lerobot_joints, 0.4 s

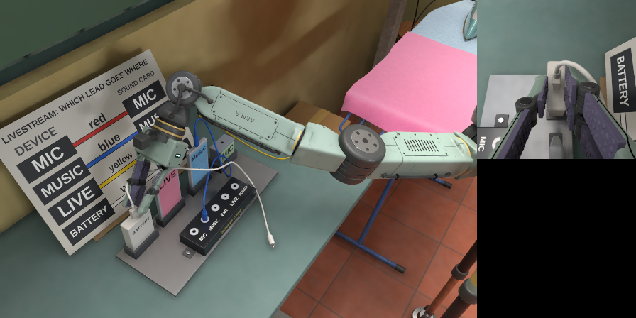R joints -58 101 78 39 135 92 -69, 752 592 138, -4 70 -71, 100 6 0, 18. Torso joints 574. Base. Camera 265 913 810, 42 -57 -71, -80 -60 1
{"j1.pos": -57.9, "j2.pos": 100.6, "j3.pos": 77.9, "j4.pos": 39.4, "j5.pos": 135.4, "j6.pos": 91.5, "j7.pos": -69.1, "grip.pos": 15, "t1.pos": 574.4, "forward.pos": 0.0, "left.pos": 0.0, "turn_left.pos": 0.0}

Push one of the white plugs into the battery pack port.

{"j1.pos": -58.1, "j2.pos": 100.6, "j3.pos": 77.8, "j4.pos": 40.0, "j5.pos": 135.4, "j6.pos": 91.8, "j7.pos": -69.3, "grip.pos": 23, "t1.pos": 574.7, "forward.pos": -0.1, "left.pos": 0.2, "turn_left.pos": 0.0}
